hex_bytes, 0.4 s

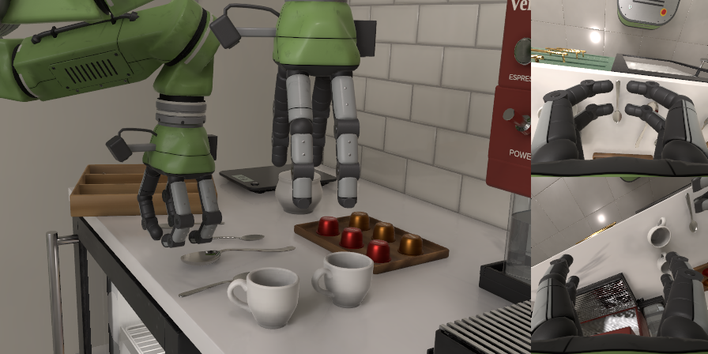R 43 129 557, 0 100 0, -10 0 99, 126, tips 18 -74 147, 18 74 147, -18 74 147, -18 -74 147. L -106 267 738, -5 100 -3, -57 -1 82, 16, tips 18 16 131, 18 -16 131, -18 -16 131, -18 16 131. Camera 340, 1 24 97, 100 -2 0

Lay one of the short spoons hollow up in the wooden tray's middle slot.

8008008008008008000008008008008008008008008008008008008007FB7DD9B37F77FD875DF3800800800800800800800800800800800800
